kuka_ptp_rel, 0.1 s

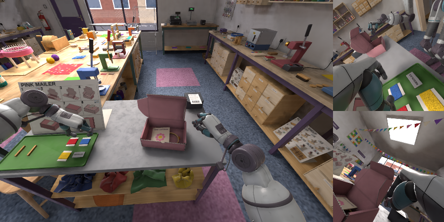R joints 14 23 -1 132 48 -33 -18, 617 -147 139, 68 40 -62, 54 30 78, 0, tips 20 48 154, 25 63 155, 9 54 93. L joints 61 71 -44 92 112 -76 -78, 607 453 55, 0 -1 -100, -5 100 -1, 33, tips 23 -21 138, 24 -95 139, 9 -54 93. Torso joints 481. Base. Head 0 42. Camera 198 0 601, 74 0 -67, 0 -100 0

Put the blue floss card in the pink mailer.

R: PTP_REL {A1 -0.04, A2 0.04, A3 0.03, A4 0.01, A5 0.07, A6 0.05, A7 -0.01}
R: GRIP(0.5)
L: PTP_REL {A1 -0.79, A2 -0.09, A3 -0.06, A4 -0.08, A5 -0.26, A6 1.02, A7 -0.13}
L: GRIP(33.0)
